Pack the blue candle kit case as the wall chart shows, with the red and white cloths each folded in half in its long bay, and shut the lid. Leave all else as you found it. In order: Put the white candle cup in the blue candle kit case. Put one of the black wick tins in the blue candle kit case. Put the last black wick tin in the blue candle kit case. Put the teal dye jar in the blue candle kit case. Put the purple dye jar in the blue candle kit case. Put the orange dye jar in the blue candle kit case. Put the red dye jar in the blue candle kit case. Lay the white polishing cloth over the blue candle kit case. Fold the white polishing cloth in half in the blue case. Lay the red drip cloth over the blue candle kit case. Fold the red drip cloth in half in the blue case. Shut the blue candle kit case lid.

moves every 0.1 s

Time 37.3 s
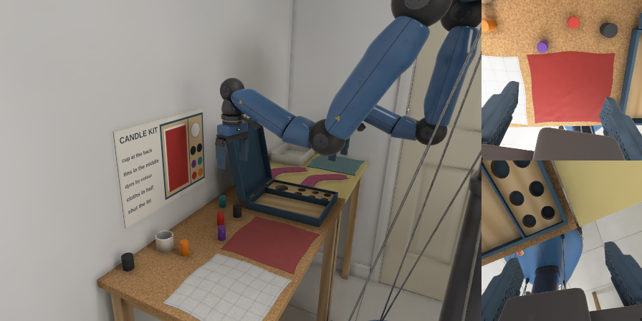C519 R600610574500600500566500575094e661570526 L494593506500600500567500575094e558559465

L500500500500500500482
R505496506501500501500 L492501496501501501500
R512491516502500503500 L480502491503503503500
R521487526503500504500 L468504485505504504500
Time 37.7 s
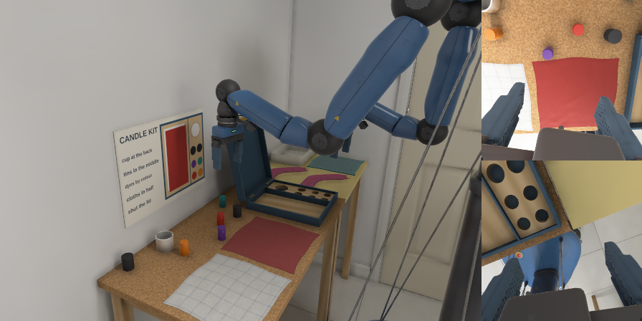C519 R604607579497600502566501575094e661570525 L488594504497600503569500573076e556559464

R528484534504500504500 L458507480506505505500
R531482539505500504500 L452509477507506506500
R532482541505500504500 L450510477507507507500
R532482541505500505500 L451510477507507507500
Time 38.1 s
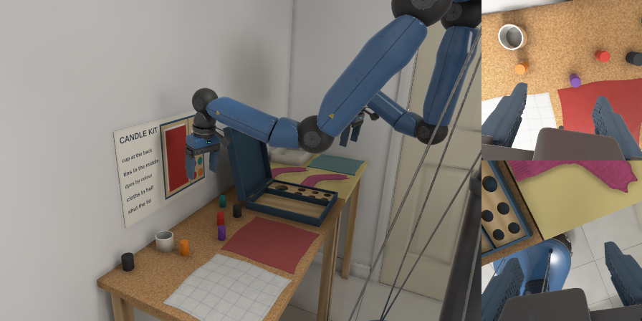C519 R617600596490599508566501575094e662570527 L467598494490599514575499566076e548556459

R532482541505500505500 L451509477507506507500
R531482540505500505500 L452509478507506507500
R530482539505500504500 L454508479507506507500
R525485532504500503500 L462507482506505505500
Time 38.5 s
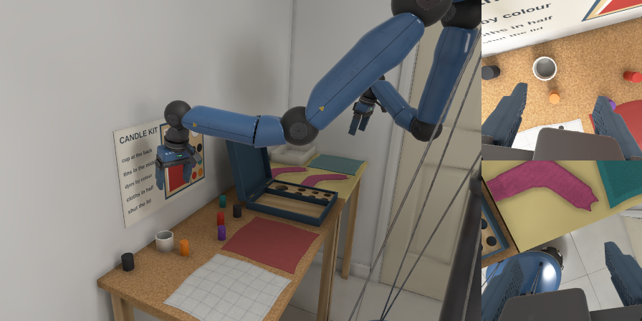C519 R629593612483598514566501575094e661569534 L449602485483596524581499559076e537549454

R517490522503500502500 L474504487504504504500
R509495511502501501500 L486502493
R504498504 L495501498
L499499500
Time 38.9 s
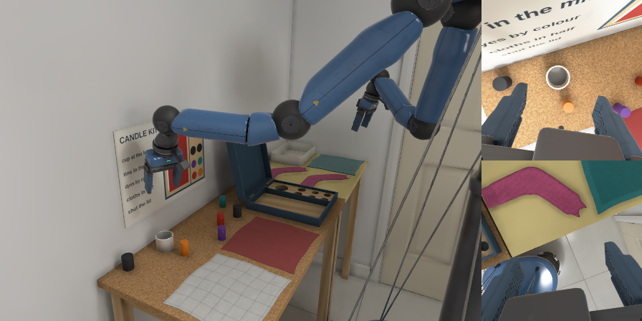C519 R634590618481597517567500575094e662568538 L442603482481594528583500556076e532545452

hold
hold
R500502500 L500502500
R500506500e500507500 L500507500e500507500
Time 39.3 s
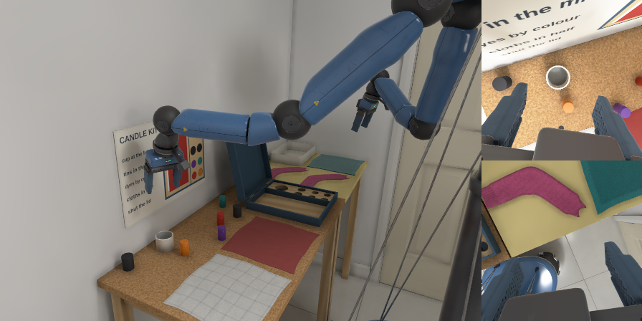C519 R634591618481597517567500575094e662568538 L442604482481594528583500556076e532545452

R500513500e500514500 L500513500e501515500
R500519500e500520500 L501519500e501520499
R500523500e500521498 L500523500e500521500
R500526500e501522497 L500527500e500521500
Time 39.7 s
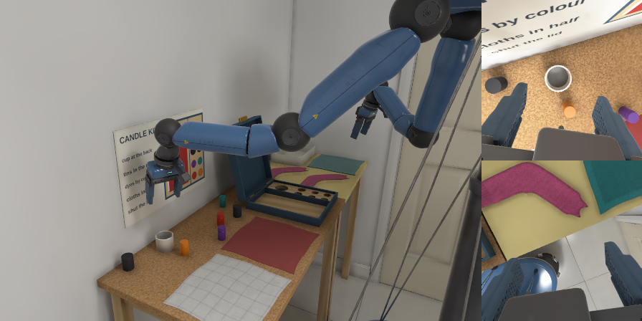C519 R634600618481597517567500575094e662576537 L442613482481594528583500556076e532552452

R500523500e500521498 L500523500e500521500
R500520499e500521499 L500520500e500521500
R500519499e500521500 L500519500e500521500
R500521500e500521500 L500521500e500521499
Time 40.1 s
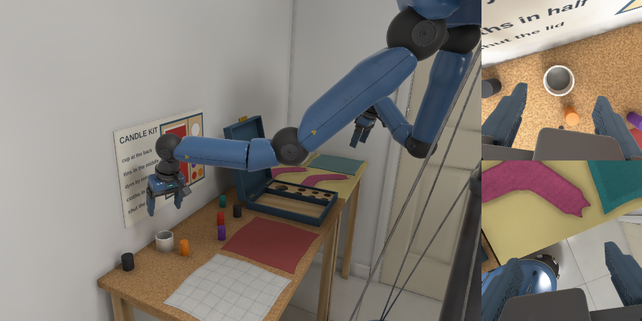C519 R634610618481597517567500574094e662585537 L442623482481594528583500556076e532562452

R500521500e500521500 L500520500e500521499
R500521500e500521500 L500521500e500521499
R500519500e500521500 L500519500e501521499
R500519500e500520500 L500519499e501521499
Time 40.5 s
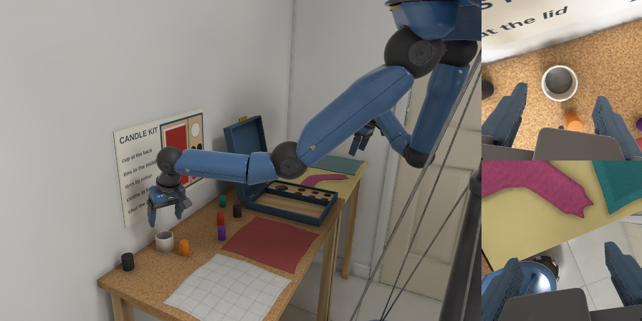C519 R634619618481597517567500574094e662595537 L442632482481594528583500556076e532571452

R500519500e500520500 L500519499e500521499
R501519500e500521500 L501519500e500521500
R501515500e500520502 L500515500e501521500
R500509500e500515502 L500510500e501516500
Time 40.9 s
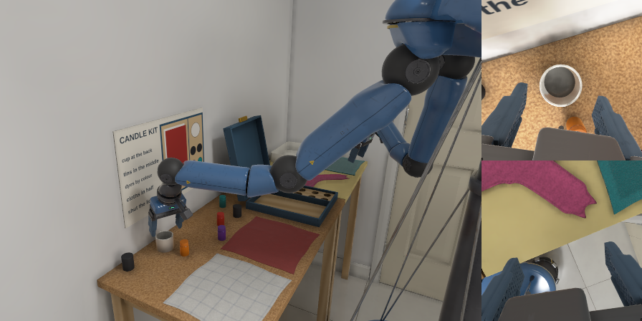C519 R634626618481597517567500575094e662604537 L442639482481594528583500556076e532580452

hold
hold
hold
hold
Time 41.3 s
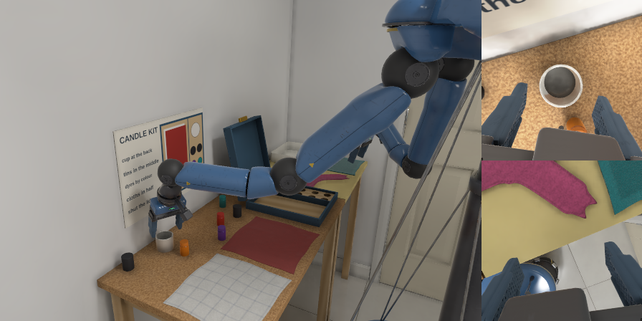C519 R634627618481597517567500574094e662605538 L442640482481594528583500556076e532582452

hold
L498511503
L496520505
L496520505
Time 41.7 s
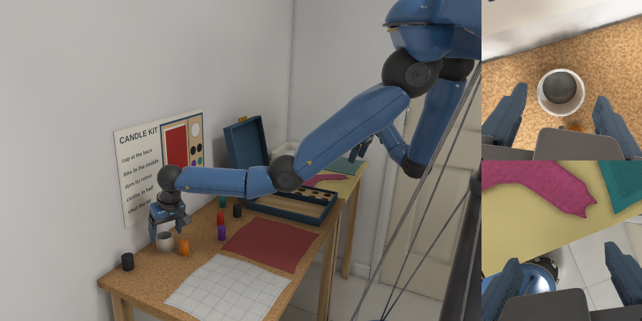C519 R634627618481597517567500575094e662605538 L441645483481594528583500556076e530580452

L496514504500500500474
L498509503
L499504502
hold
